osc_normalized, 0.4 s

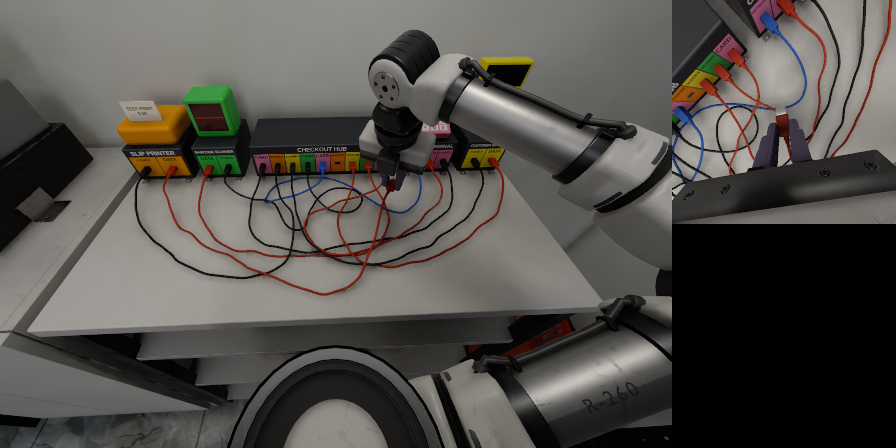R 643 -112 107, 26 -14 -96, -47 -88 0, 16. Base. Head 0 49. Camera 248 0 428, 66 0 -75, 0 -100 0

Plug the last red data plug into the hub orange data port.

[0.354, 0.333, -0.092, -0.002, 0.003, 0.431, 1.00, 0.000, 0.000, 0.000, 0.000, 0.000]
